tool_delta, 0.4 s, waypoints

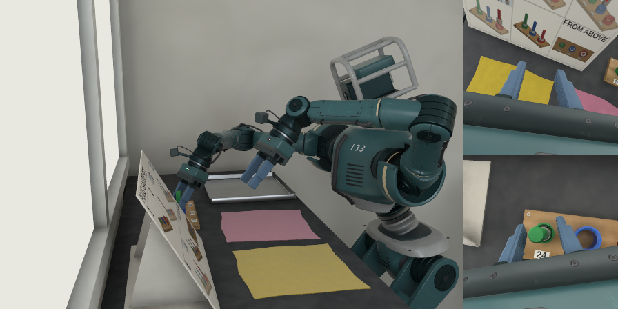R -170 438 1400, -47 84 -27, -48 2 88, 46. L 40 297 1128, -61 77 -20, -32 0 95, 46. Base. Camera 1357, 0 20 98, 100 1 0

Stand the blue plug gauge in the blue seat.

R506512451499502501500 L500500500
